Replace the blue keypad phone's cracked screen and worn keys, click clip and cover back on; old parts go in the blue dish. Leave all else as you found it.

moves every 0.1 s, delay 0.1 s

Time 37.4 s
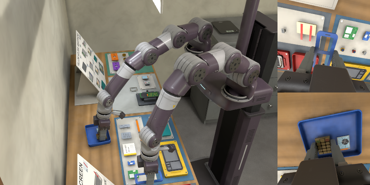C537 R452759507485599495472501596036e508661542 L510741433500600500484500599046e542625455

R501500501
hold
R501498501
R502492501
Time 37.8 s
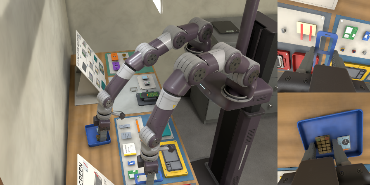C537 R452759507485599495472501596045e508662542 L510741433500600500484500599046e542625455

R502484503
R504475509
R506470517500501499497
R510478533
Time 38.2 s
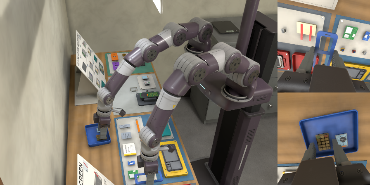C537 R453752509484599495472501596045e507649543 L510741433500600500484500599046e542625455

R514490548501502497500
R517497557501502497500
R517499558501502497500
R517499557501502497500
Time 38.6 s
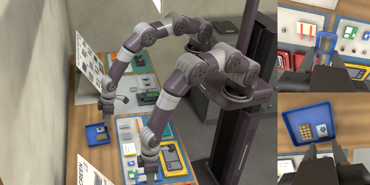C537 R457748525487599495474501597042e506639550 L510741433500600500484500599046e542625455

R517499557501502497500
R517499557501502497500
R516499557501502497500
R516499557502502497500
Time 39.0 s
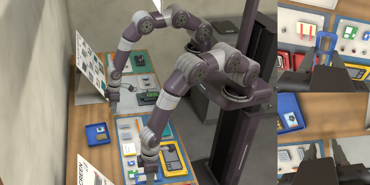C537 R464748549490599496477501597042e504632562 L510741433500600500484500599046e542625455

R517500557502502497500
R517500556501502497500
R516499556501502497500
R517499556501502497500
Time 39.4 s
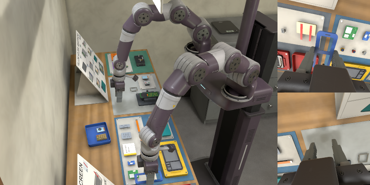C537 R470748572494600498480501598042e503628577 L510741433500600500484500599046e542625455

R517500556501502498500
R515500553501502498500
R514500547501501498500
R510502534501501498500
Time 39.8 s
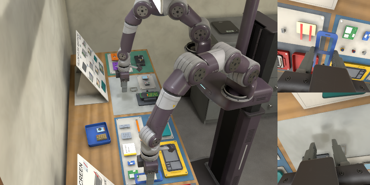C537 R476748595497600498482501598042e504626593 L510741433500600500484500599046e542625455

R506504520
R503503509
hold
R501499501
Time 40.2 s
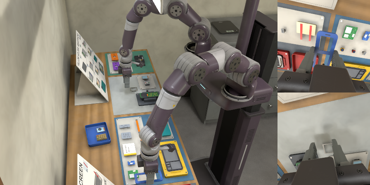C537 R479750605499600499483501599042e505627600 L510741433500600500484500599046e542625455

hold
B499499500
B493496500
B481489500
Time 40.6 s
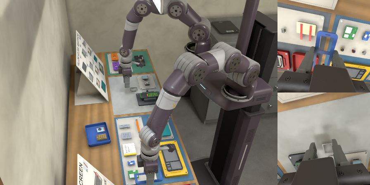C537 R479750605499600499483500599042e505627600 L510741433500600500484500599046e542625455

B468481500
B457474499
B450471499
B449470499
